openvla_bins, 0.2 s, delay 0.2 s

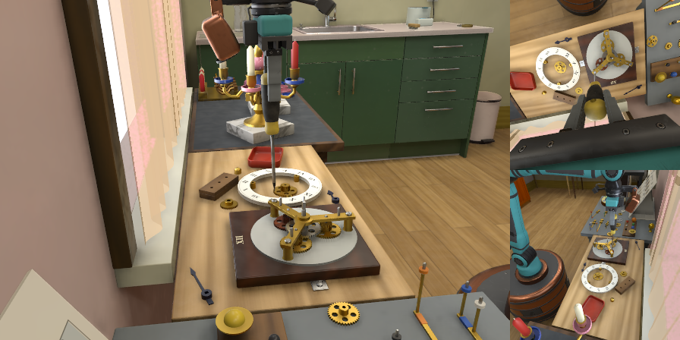R 29 -132 706, 3 92 39, 10 38 -92, 31. Camera 417, -3 -92 -39

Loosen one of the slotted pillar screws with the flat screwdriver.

130 139 132 128 128 128 50
